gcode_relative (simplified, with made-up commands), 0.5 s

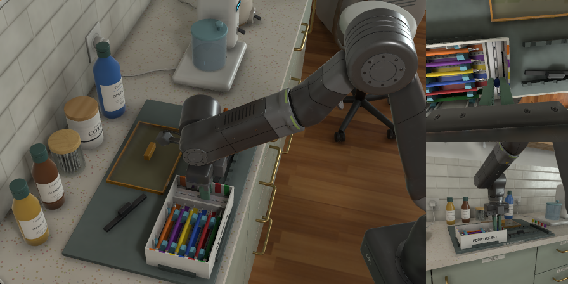R 522 -221 60, -5 -3 -100, -44 -90 5, 10. Base. Camera 664 570 1007, -14 -70 -70, -98 19 0

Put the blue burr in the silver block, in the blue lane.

G91 G1 X-0.1 Y0.2 Z0.3 A0.0 B-0.1 C0.1 S24.9
